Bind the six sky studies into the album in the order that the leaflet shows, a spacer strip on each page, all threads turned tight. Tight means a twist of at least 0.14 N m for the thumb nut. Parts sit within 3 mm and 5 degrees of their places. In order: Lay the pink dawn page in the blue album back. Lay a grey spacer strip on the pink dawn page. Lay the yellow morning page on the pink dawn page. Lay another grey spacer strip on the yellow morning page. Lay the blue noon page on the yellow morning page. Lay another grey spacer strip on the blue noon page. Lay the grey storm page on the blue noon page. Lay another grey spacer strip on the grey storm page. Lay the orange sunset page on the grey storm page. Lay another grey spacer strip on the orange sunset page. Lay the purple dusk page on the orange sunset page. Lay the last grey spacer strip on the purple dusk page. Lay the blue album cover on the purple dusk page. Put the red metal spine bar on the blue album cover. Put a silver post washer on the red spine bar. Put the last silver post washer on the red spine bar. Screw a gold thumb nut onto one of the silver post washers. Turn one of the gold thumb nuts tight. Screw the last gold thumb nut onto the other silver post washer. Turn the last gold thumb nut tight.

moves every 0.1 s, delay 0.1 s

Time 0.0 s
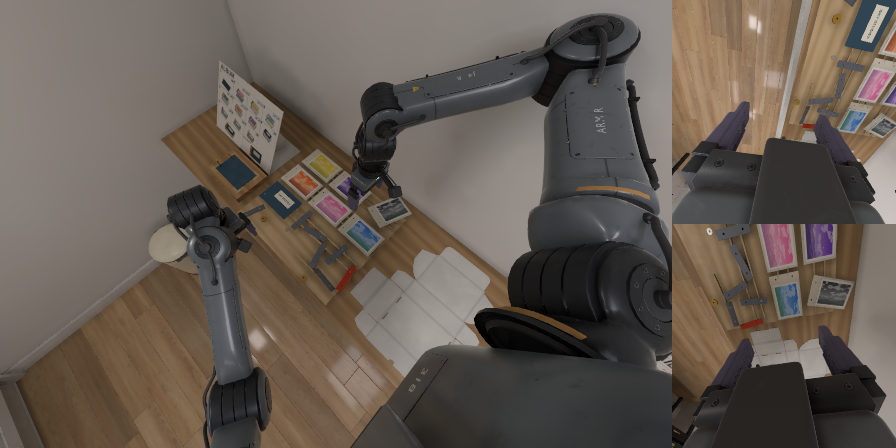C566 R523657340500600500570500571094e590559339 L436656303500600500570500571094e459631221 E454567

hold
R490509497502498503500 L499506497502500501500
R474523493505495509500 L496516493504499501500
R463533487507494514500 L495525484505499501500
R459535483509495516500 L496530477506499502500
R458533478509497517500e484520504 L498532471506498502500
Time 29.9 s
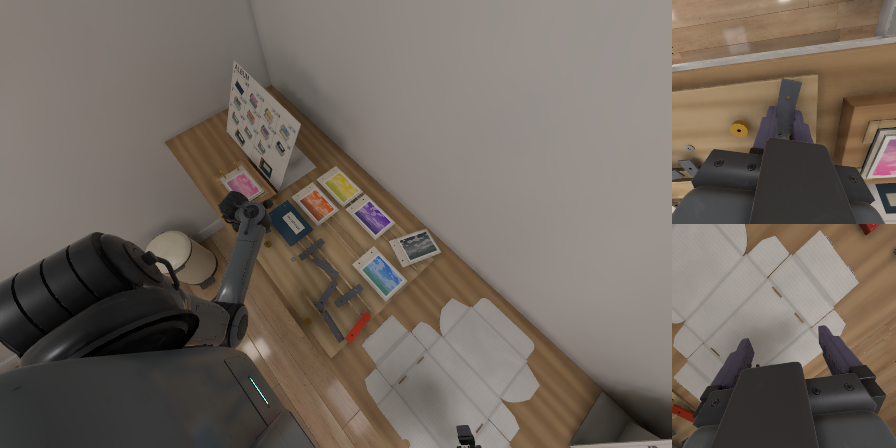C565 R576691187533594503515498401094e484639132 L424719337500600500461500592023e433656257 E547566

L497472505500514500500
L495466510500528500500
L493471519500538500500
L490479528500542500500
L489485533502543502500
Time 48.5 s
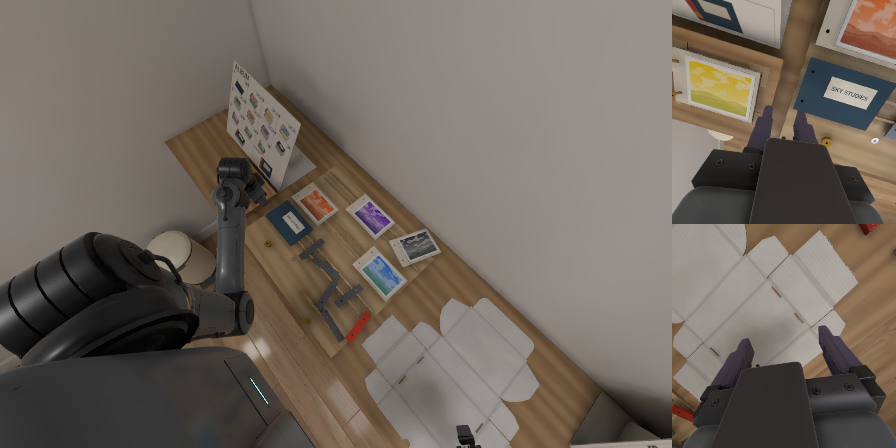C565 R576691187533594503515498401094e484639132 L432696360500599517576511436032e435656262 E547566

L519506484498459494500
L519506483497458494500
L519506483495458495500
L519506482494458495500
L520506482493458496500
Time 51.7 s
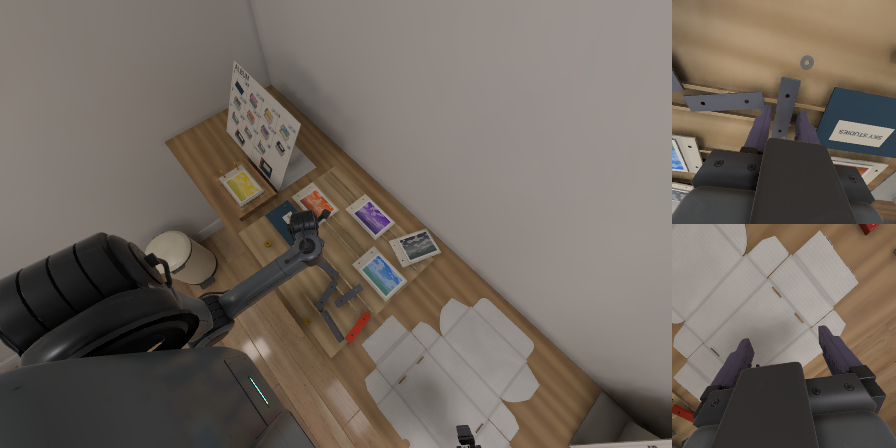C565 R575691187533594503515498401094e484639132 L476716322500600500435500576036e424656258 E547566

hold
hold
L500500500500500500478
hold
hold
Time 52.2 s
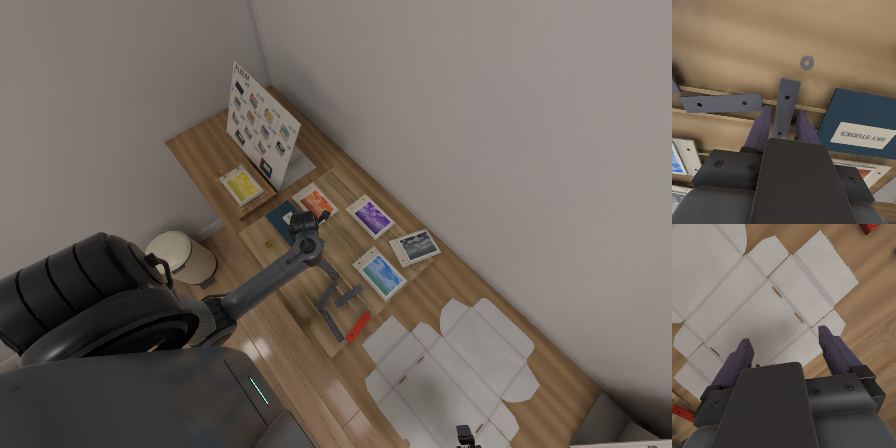C565 R576691187533594503515498401094e484639132 L476717322500600500436500577036e425656257 E547566

hold
hold
hold
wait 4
L500491500
L499482501
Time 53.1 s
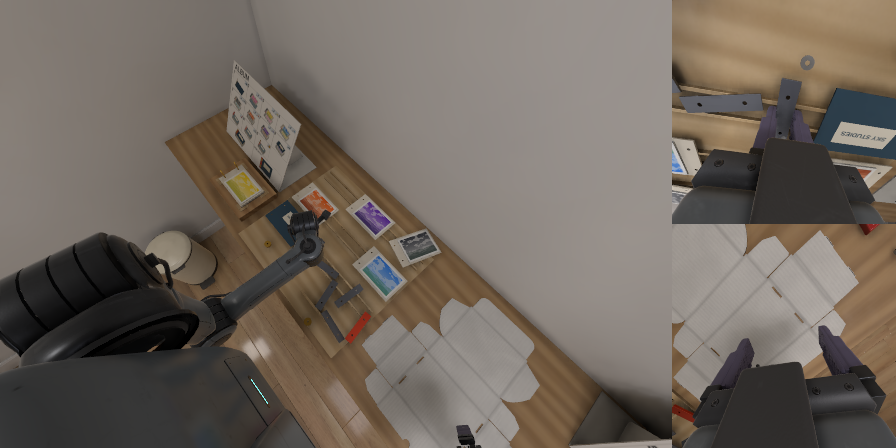C565 R576691187533594503515498401094e484639132 L476717322500600500436500577023e426656257 E547566

L493475506
L486472512
L474478523
L463486533e492497512
L458490538e497499510
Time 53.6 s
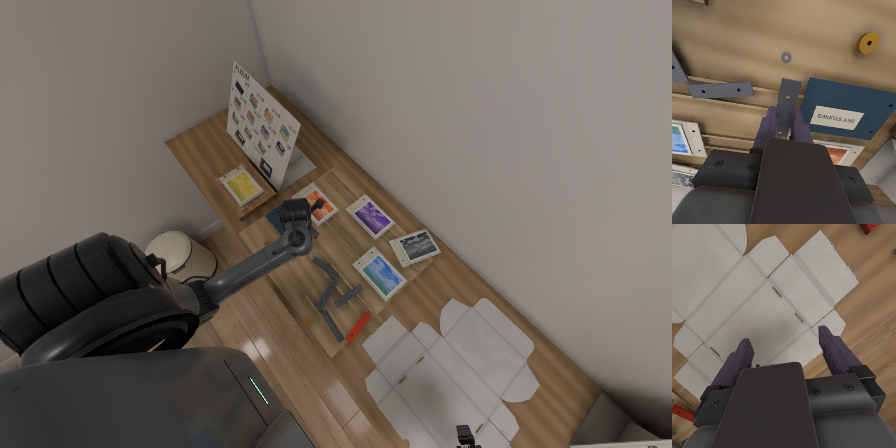C565 R575691187533594504515498401094e484639132 L469705328500600500436500577023e414654267 E547566

L456491541
L455492541500499501500
L455491541
L455491541
L455491541
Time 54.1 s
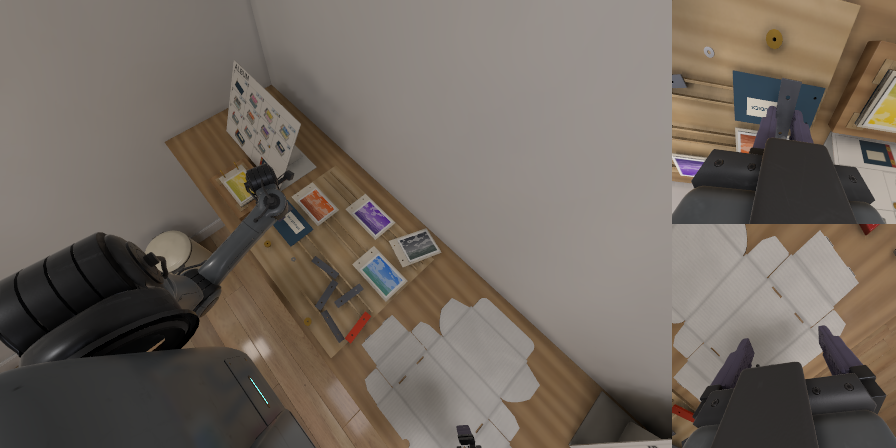C565 R576691187533594504515498401094e484639132 L445700350500600499435501576023e414653274 E547566

L455491541
L455491541
L455492542
L456493542
L456496543
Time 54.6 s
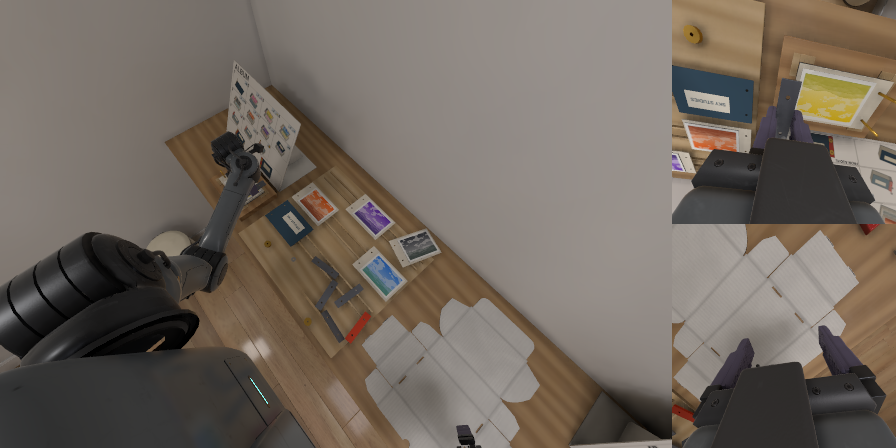C565 R575691187533594504515498401094e484639133 L423696370501600499435501576023e418650290 E547566

L457498544
L460500542
L465501537
L475506526
L484510516
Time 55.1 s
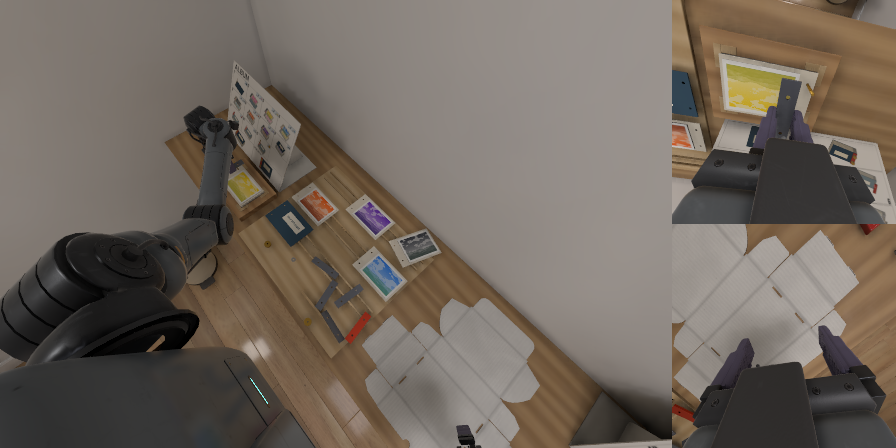C565 R575691187533594504515498401094e484639132 L398695395501600499435501576023e422638313 E547566

L492510508
L497508504
L499507502
L500506501
hold
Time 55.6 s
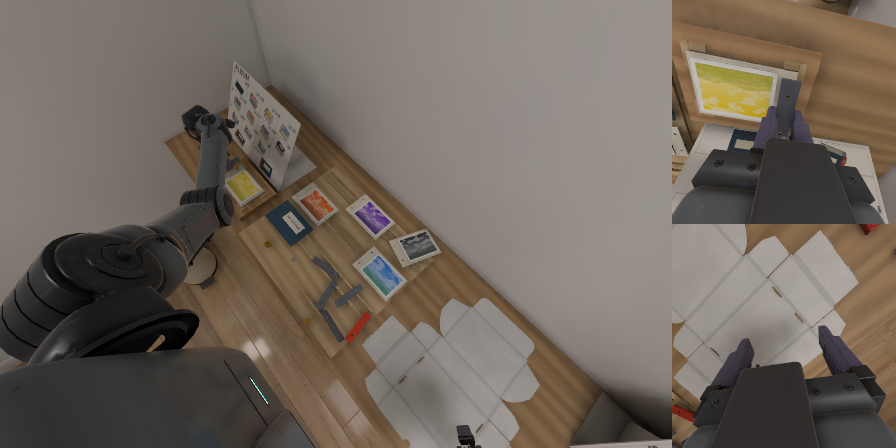C565 R576691187533594503515498401094e484639132 L394699399500600500435500576023e423633319 E547566

L500501500
hold
hold
hold
L500508500
L500516500
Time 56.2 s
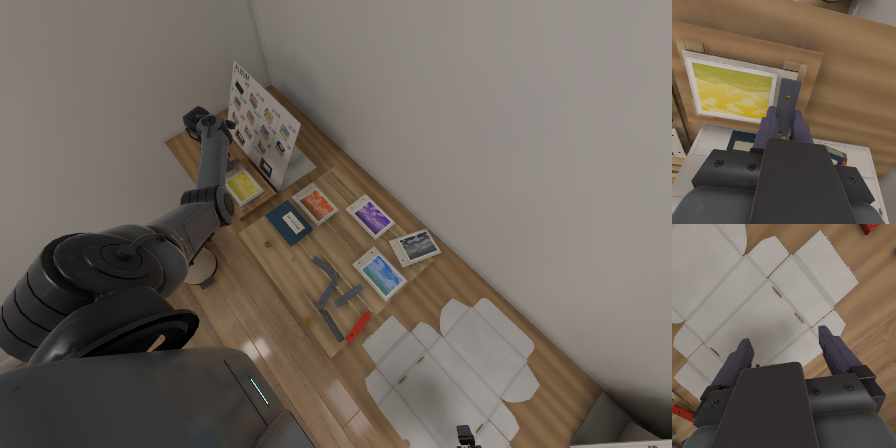C565 R576691187533594503515498401094e484639132 L394701400500600500435500576023e423633319 E547566

L500518500
L500516500
L500513500
L500509500500500500510
L500504500500500500507
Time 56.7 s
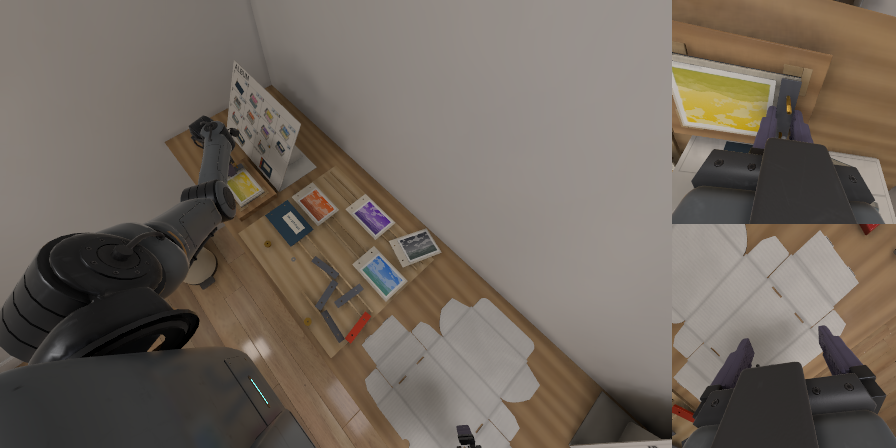C565 R576691187533594503515498401094e484639132 L394709399500600499435500576023e424631321 E547566

L500501500
hold
hold
hold
hold
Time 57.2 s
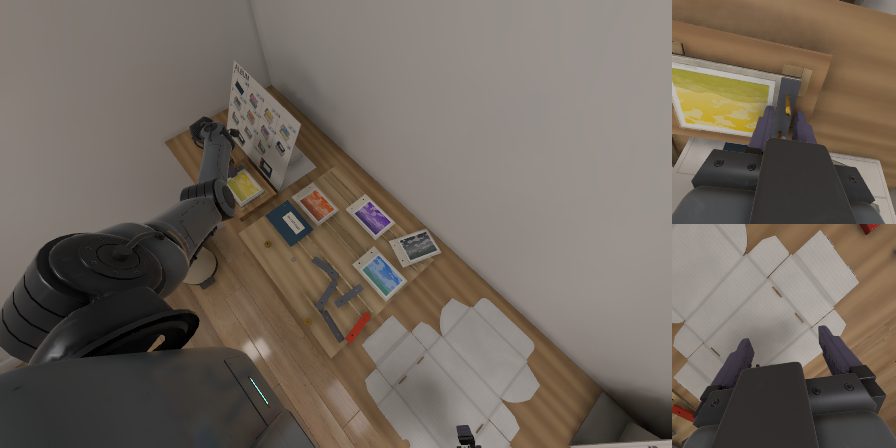C565 R576691187533594503515498401094e484639132 L394710400500600499435501576030e424631321 E547566

hold
hold
L500486500500500500540
L500471499500500500540
L504464495500502500540
L513467488500504500540
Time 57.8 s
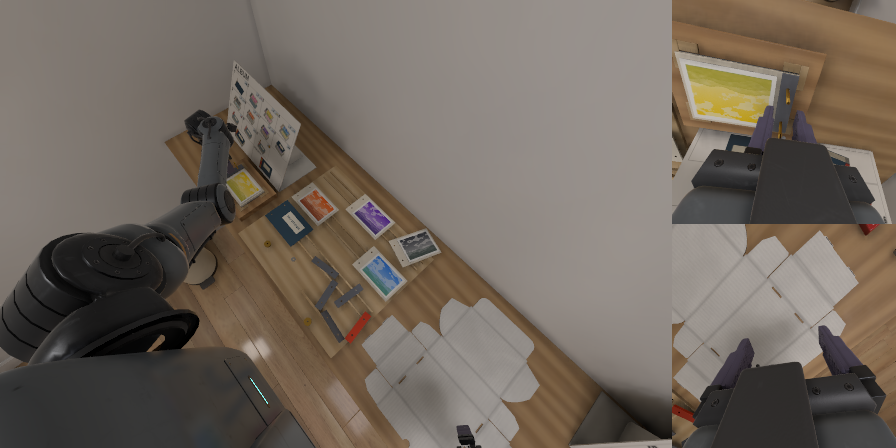C565 R576691187533594503515498401094e484639132 L393703399500600500435500576030e424632320 E547566

L528480475500508500540
L540493464500512500540
L547502457499514500533
L550504457499516499500
L553505460499517499500
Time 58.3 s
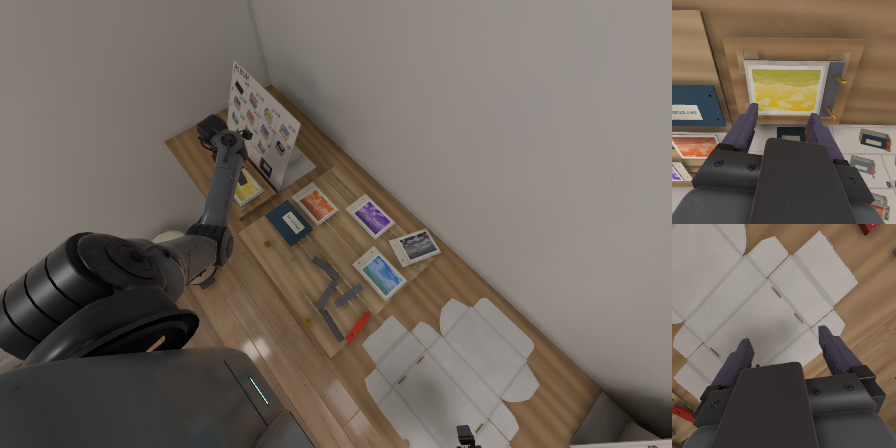C565 R576691187533594503515498401094e484639132 L412694383499600501452499588078e421646301 E547566

L555506462499517500500
L555507463499518500500e503511466
L555507463499519499500
L556507463499519499500
L555507463500519500500
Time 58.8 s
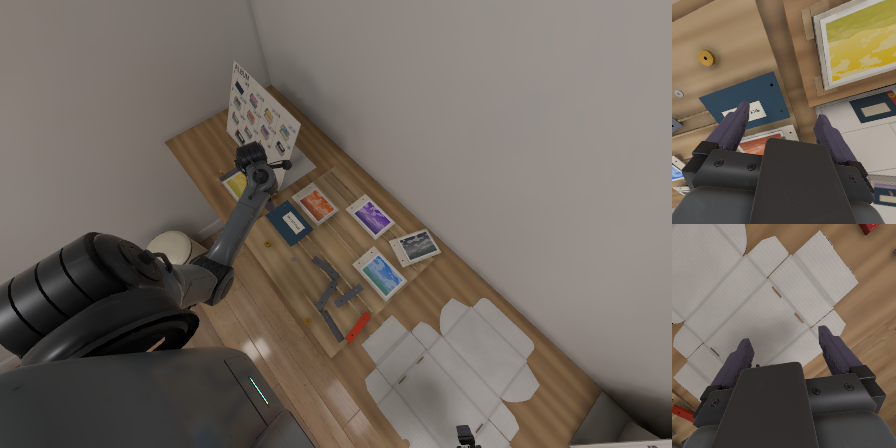C565 R576691187533594503515498401094e484639132 L442697362500600500484500599094e422653281 E547566

L555507464500520500500
L555507464499520499500
L555507464499519499500
L555507464500519499500
L555507464500519500500
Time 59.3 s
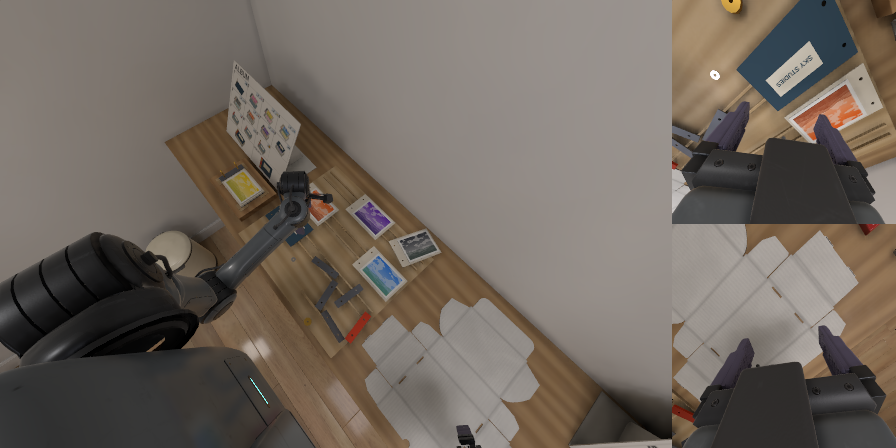C565 R576691187533594503515498401094e484639132 L470701344500600500518500598094e423655272 E547566

L555506463500519500500
L555506464500519499500
L555507464499518499500
L555506464499517499500
L555506465500517499500
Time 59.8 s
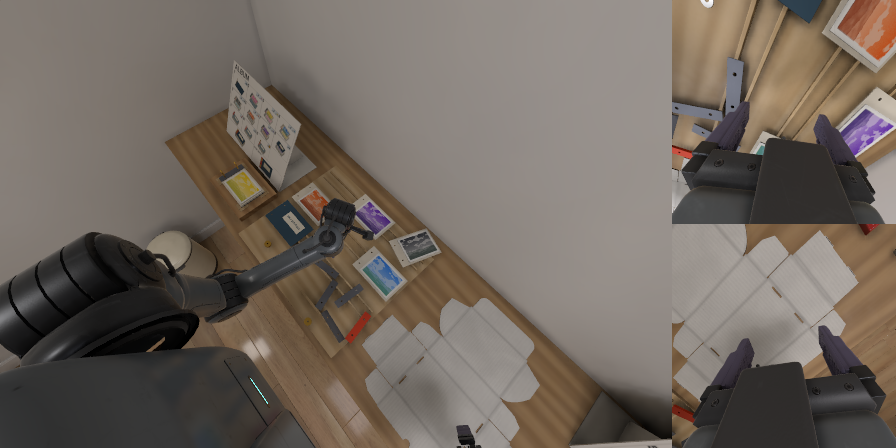C565 R576691187533594503515498401094e484639132 L503705322499600500554500584094e430656272 E547566

L554506465500516500500
L551506467500514500500
L542504473500510499500
L531503479499507499500
L520503487499505500500
